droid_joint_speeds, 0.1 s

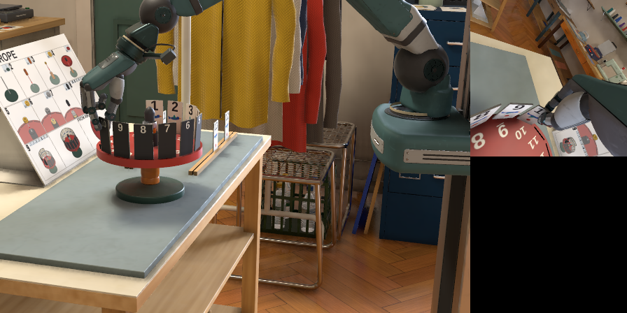R joints -20 38 79 25 -8, 698 246 171, 4 -8 -100, 89 45 0, 0, tips 15 40 125, 16 55 126, 7 44 69. Torso joints 600. Camera 363 1689 541, 5 -96 -28, -100 -6 2

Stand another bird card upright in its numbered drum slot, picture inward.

[0.00, 0.00, 0.00, 0.00, 0.00, 0.99, 0.001, -0.026, -0.007, 0.000, 0.024, -0.009, 0.000, 0.000, 0.000, 0.000]
